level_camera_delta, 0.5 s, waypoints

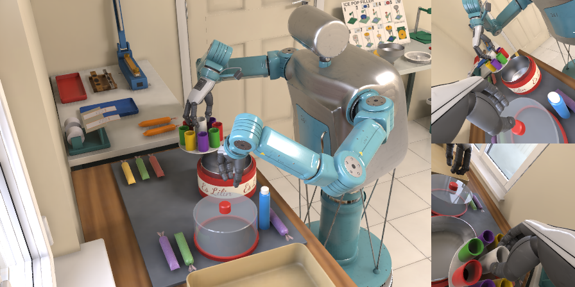R -78 703 1332, 0 100 1, -74 0 -67, 31, tips 15 23 124, 22 68 125, 4 71 125. L 12 717 1026, 0 100 0, 44 0 -90, 24, tips 15 -27 124, 21 -66 125, 4 -66 125. Base. Camera 928, -2 51 86, 100 4 0

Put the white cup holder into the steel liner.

R577516419501565501486t502529490i499481494m501488496 L500500500500500500501t500500500i500500500m500500500
